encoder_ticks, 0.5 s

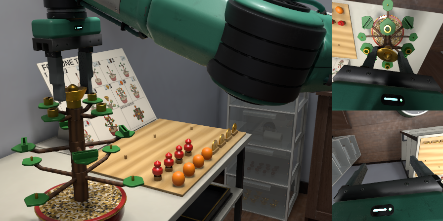R joints 155 75 -127 119 -64 105 -138, 410 -407 343, 0 0 -100, 0 100 0, 110. L joints 103 65 -85 84 -86 107 -168, 596 500 286, 0 0 -100, 14 99 0, 51. Torso joints 581. Base. Camera 185 998 431, 41 -87 -28, -91 -42 -1
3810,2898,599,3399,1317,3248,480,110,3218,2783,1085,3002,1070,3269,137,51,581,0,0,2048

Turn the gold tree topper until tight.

3810,2898,598,3399,1317,3248,480,110,3219,2784,1085,3003,1066,3267,137,66,581,0,0,2048
